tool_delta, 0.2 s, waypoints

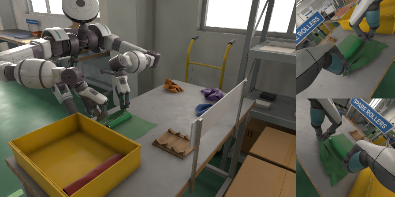R -247 558 972, 0 100 1, 97 0 -26, 0, tips 21 51 153, 31 62 155, 6 58 153. L -143 557 1099, 0 100 0, -43 0 90, 0, tips 20 -49 154, 29 -60 154, 6 -62 154. Base. Camera 1465, 0 42 91, 100 -1 0

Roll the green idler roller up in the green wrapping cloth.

R498503497500500500500t501500500i499502499m500506502 L498497496t505467486i500519491m501510495 B500500500
